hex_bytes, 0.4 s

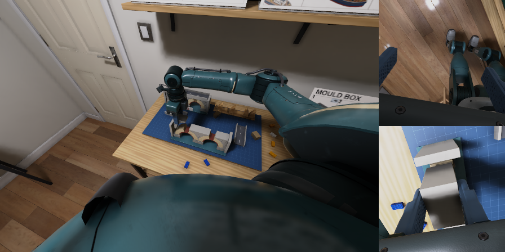R -51 438 413, 0 100 0, 34 0 94, 40. L -390 216 31, 0 100 0, 90 0 44, 110. Base. Head -26 50. Camera 1409, 0 77 64, 100 0 0

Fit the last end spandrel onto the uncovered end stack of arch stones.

83081089D800800800B60800800800800800800000800800800800800
